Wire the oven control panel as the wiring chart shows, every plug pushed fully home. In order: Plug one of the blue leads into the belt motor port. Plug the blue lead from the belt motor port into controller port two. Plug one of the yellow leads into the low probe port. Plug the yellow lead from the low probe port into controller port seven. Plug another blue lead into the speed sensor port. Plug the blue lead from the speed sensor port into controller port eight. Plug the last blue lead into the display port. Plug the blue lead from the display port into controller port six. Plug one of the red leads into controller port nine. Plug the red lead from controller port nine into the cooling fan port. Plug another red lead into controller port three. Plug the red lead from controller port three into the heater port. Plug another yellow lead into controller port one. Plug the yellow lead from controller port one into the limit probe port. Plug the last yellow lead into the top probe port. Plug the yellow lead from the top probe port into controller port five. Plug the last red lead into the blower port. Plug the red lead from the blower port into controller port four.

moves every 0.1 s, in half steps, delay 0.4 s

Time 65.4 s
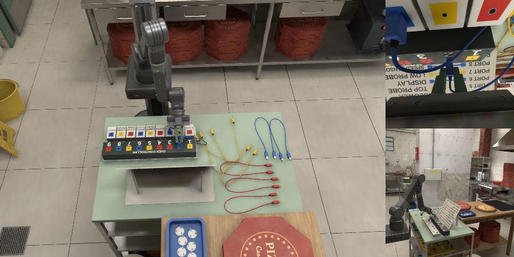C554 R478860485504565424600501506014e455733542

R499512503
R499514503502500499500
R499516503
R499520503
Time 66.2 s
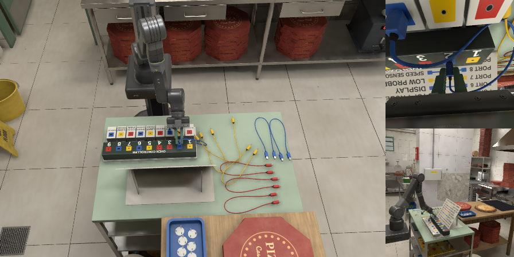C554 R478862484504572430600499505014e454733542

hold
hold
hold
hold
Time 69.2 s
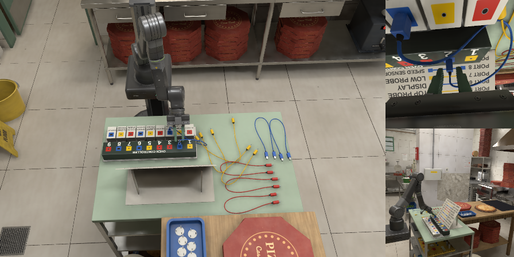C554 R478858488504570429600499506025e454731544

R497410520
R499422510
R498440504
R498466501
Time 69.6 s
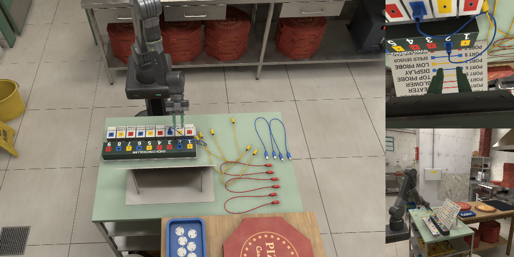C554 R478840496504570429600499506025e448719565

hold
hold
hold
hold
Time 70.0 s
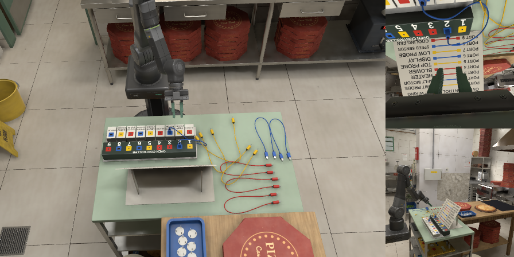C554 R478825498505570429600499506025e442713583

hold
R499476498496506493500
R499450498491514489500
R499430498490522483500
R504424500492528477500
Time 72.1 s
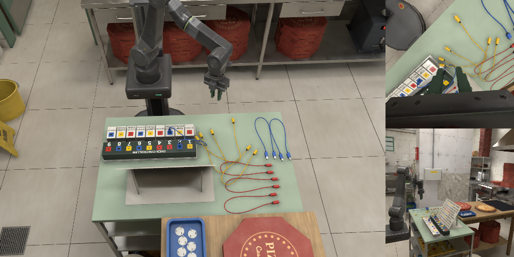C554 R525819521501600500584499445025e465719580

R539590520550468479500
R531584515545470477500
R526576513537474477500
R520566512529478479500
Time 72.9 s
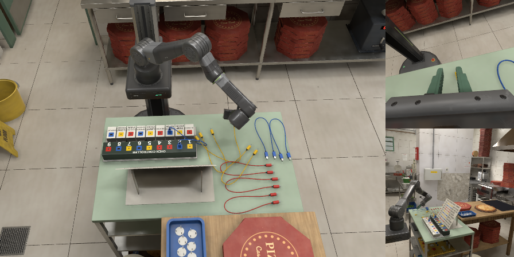C554 R547859532498566575600508495025e501762544

R498498501500500500500
hold
hold
R497512506500498500500
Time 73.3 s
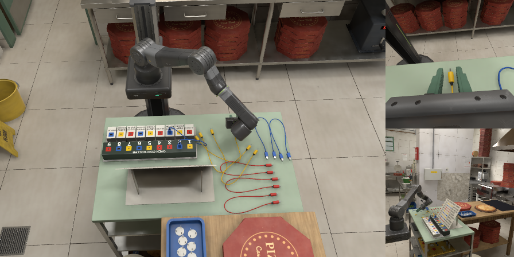C554 R550869533497557582600500504025e505774540

R497524511500496500500
R498532513500494500500
R499532510500494500500
R498532508
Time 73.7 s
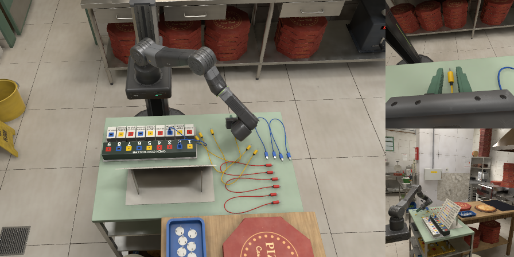C554 R550869533497557582600500504025e505774540

R498526504
R498518501
R498512501
hold
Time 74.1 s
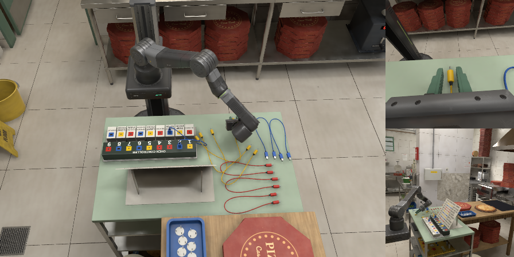C554 R550876534493557582600500508025e508779540

hold
R498498501500500500475
hold
hold
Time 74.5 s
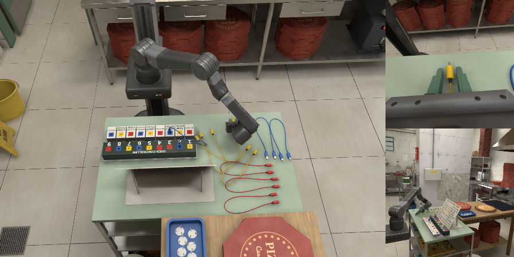C554 R550880535493557582600500508025e509782539

hold
hold
hold
hold
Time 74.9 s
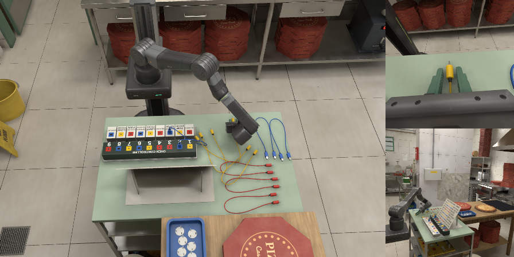C554 R550881535493557582600500508025e509783539

hold
R498484501497500499500
R500468500496500498500
R502456496498504492500
R504452491500510488500
R506446485501518486500
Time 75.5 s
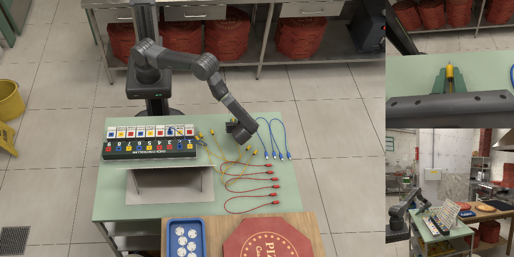C554 R550880535493557582600500508014e509783539

R508442482500522484500
R511438478500524479500
R513436474499526478500
R515434469499528478500
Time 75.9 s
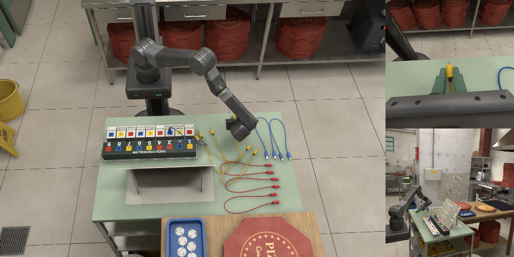C554 R551871533501558581600494503014e506775540

R515434466499530478500
R514434464499530478500
R514432464497528479500
R515430462495528480500
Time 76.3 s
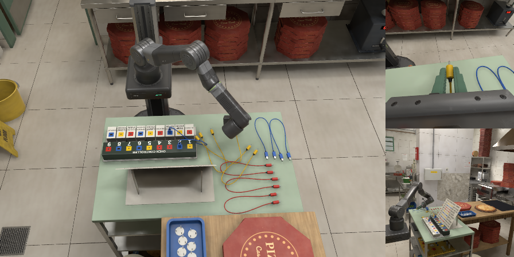C554 R553858528524557579597479485014e497764539

R514426460494528478500
R514426460494528478500
R512426461493526479500
R512426461492526482500
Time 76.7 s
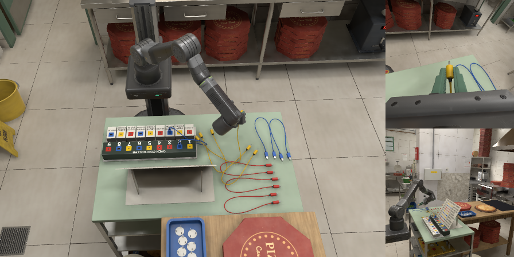C554 R557844519549552570587464466014e488754539

R511424462492524482500
R511424466490522483500
R510424469490522483500
R509420472488522484500
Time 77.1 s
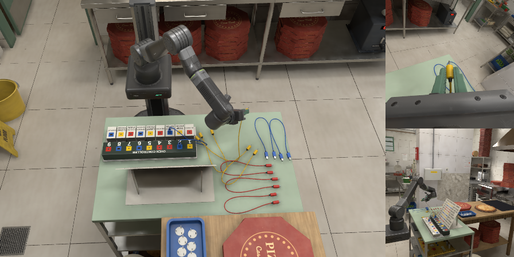C554 R560829510569546555572450452014e479745541

R507418475488520484500
R506418483489516485500
R507420487488514486500
R508418493488514486500
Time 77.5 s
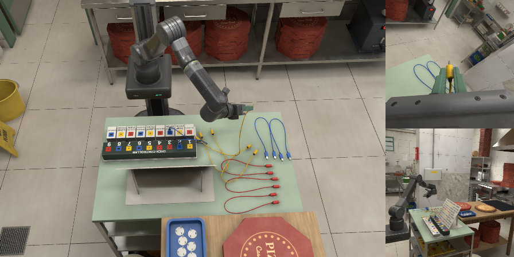C554 R563813503583540539556438445014e472737546

R506416499488514486500
R506416506488512486500
R505418513488510486500
R505418518489508488500
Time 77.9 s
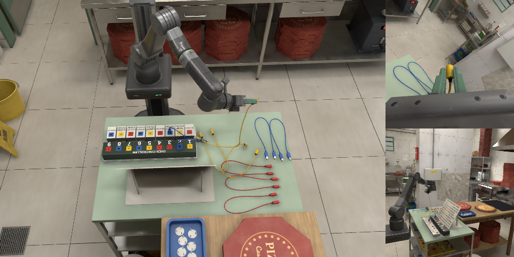C554 R565795498591534525542428445014e467730552

R504418519489506488500
R502420520487504489500
R502420520487500489500
R502420520488498491500
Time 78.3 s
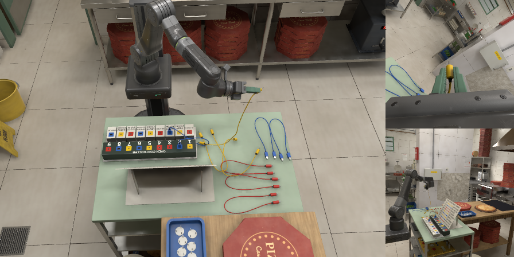C554 R567778500595527515530420449014e462724561

R500424521490498490500
R500428521490498490500
R499434519490496490500
R501440518491496492500
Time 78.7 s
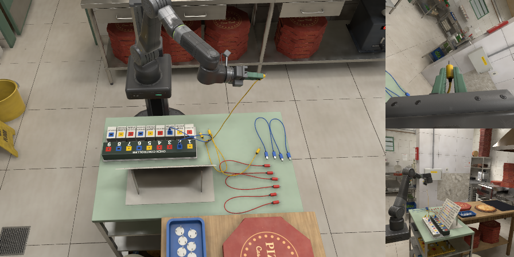C554 R568761503597520511523413456014e457720569

R500446516492498493500
R499452514493500492500
R497460511494500494500
R498470508495498496500
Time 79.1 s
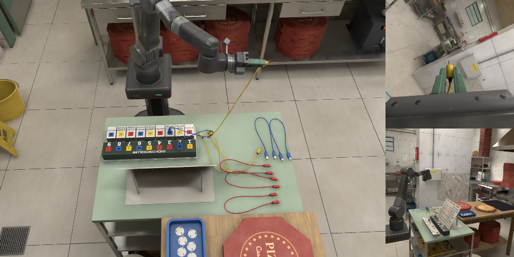C554 R569746507598515512518409463014e454717573

R498476505496498498500
R498484505
hold
hold
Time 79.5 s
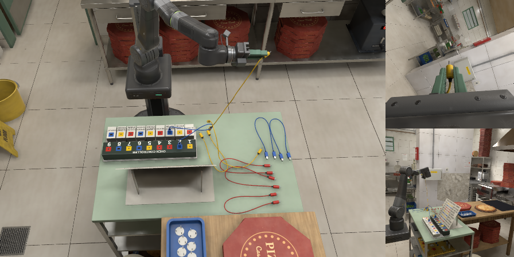C554 R569737509599511511514406468014e453716576

hold
hold
hold
hold
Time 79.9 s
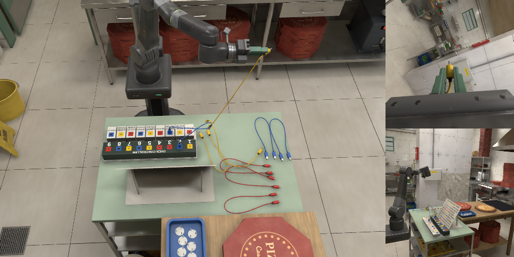C554 R569735510599510512514406469014e453716577

hold
hold
hold
hold
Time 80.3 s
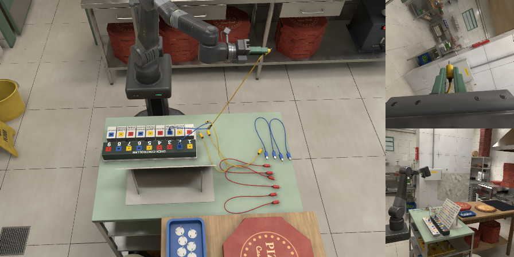C554 R569735510599510512514406469014e453716577

hold
hold
hold
hold
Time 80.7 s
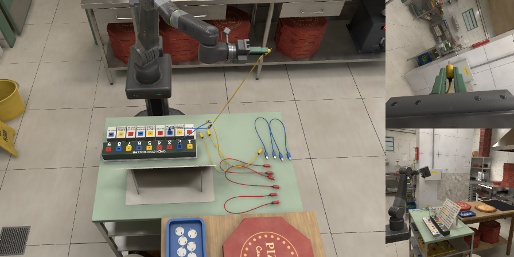C554 R569735510599510512514406469014e453716576

hold
hold
R489498504
R481498504
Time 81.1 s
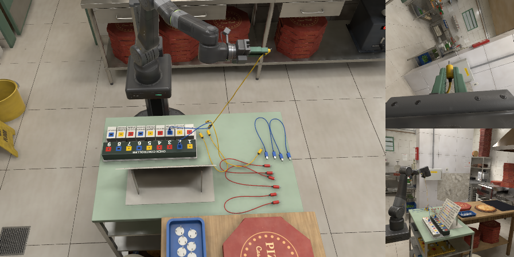C554 R569735510599510512514406469014e453716576

R478496501499502498500
R478494501500502500500
R474494503500502500500
R469494502500504500500
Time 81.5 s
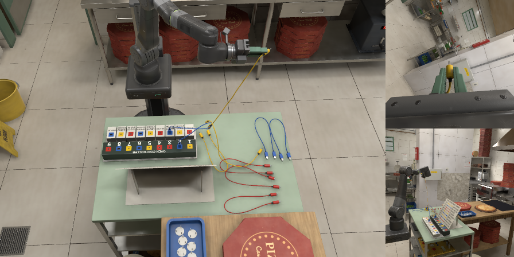C554 R568735510599511512514406469014e452716577

R462492501500506500500
R457492501501506502500
R454490501500506500500
R451486498500508500500
